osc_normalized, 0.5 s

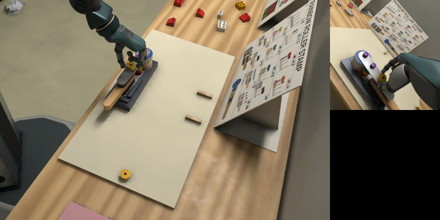R 417 -121 107, 0 0 -100, 93 -36 0, 16, tips 10 25 124, 20 68 125, 7 44 70. Base. Camera 289 -805 763, 22 59 -78, 97 -24 10

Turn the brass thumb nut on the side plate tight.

[0.000, 0.000, 0.000, 0.000, 0.000, 0.000, 1.00, 0.029, 0.103, -0.004, -0.005, -0.108, -0.019, 0.000, 0.000, 0.000, 0.000, 0.000, 0.000]
